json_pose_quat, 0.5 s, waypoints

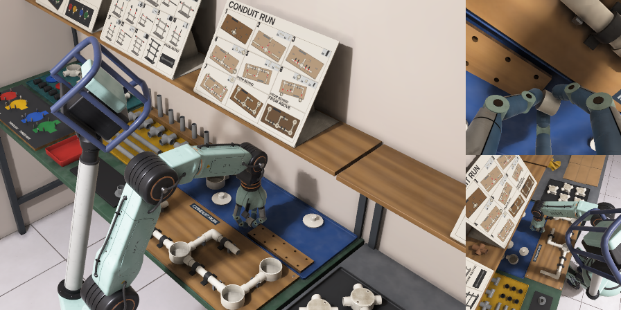R 456 146 51, 5 2 -100, -45 89 0, 18, tips 0 -10 146, 18 11 146, -18 11 147. Base. Camera -88 -1115 1294, 29 76 -58, 93 -36 0
{"arm": {"position": [0.456, 0.146, 0.051], "rotation": [0.027, -0.233, 0.972, 0.006], "gripper": 0.018, "thumb": [0.000, -0.010, 0.146], "index": [0.018, 0.011, 0.146], "middle": [-0.018, 0.011, 0.147]}, "base": [0.000, 0.000, 0.000]}

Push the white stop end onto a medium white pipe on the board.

{"arm": {"position": [0.397, 0.054, 0.055], "rotation": [0.004, -0.191, 0.982, -0.001], "gripper": 0.004, "thumb": [0.000, -0.004, 0.143], "index": [0.005, 0.006, 0.141], "middle": [-0.004, 0.005, 0.141]}}
